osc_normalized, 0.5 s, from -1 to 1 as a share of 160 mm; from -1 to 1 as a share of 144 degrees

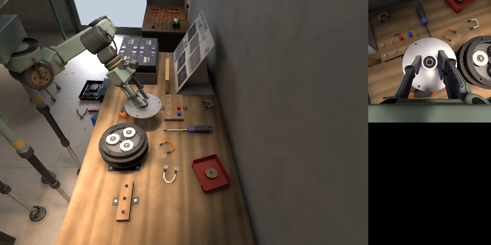R 634 -166 130, 51 -29 -81, -49 -87 0, 37. Camera 649 -766 636, 18 66 -73, 98 -19 7

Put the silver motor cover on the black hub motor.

[-0.178, -0.356, 0.275, 0.000, 0.000, -0.044, 0.54]
